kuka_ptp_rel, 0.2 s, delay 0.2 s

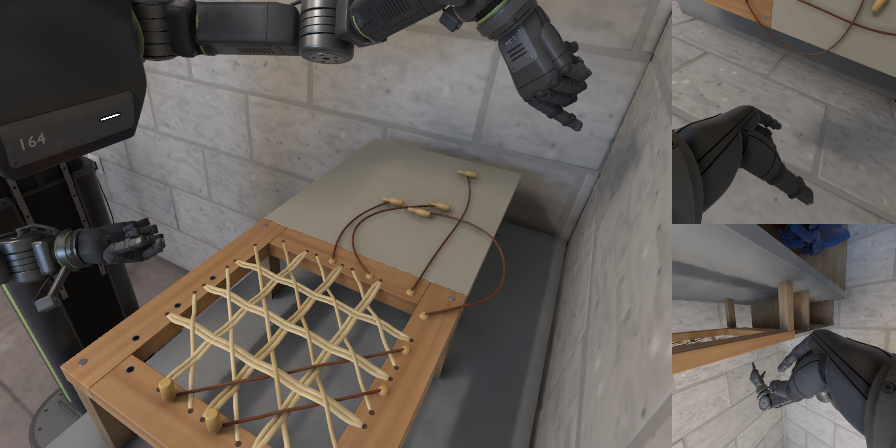R joints -26 37 -55 132 -117 -32 -23, 280 -36 903, 83 2 55, 27 86 -44, 6, tips 13 26 105, 13 53 106, 5 37 63, -8 34 56, -18 33 50. L joints 89 27 -63 64 41 -78 -79, 739 265 1133, 68 69 -26, -33 60 73, 61, tips 13 11 103, 13 -90 104, 5 -36 63, -8 -34 55, -18 -32 50. Torso joints 678. Base. Camera 731 -315 1261, -39 73 -56, 87 49 3

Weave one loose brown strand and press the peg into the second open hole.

R: GRIP(6.8)
L: PTP_REL {A1 3.22, A2 1.01, A3 -7.83, A4 -1.55, A5 5.11, A6 -0.27, A7 2.05}
